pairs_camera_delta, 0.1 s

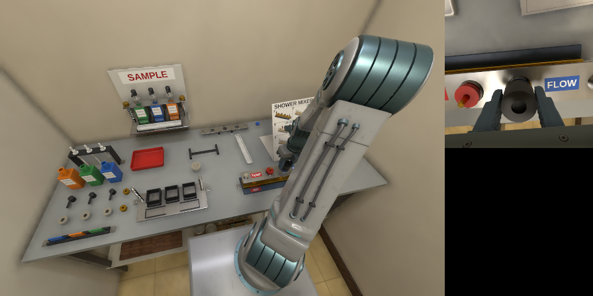R 282 77 755, 0 66 75, 98 -15 13, 39. Base. Head -12 49. Camera 735, 0 -66 -75

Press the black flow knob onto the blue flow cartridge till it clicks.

position x=+0 y=-1 z=-1 grip=+12 | base forward=+0 left=+0 turn_left=+0.0
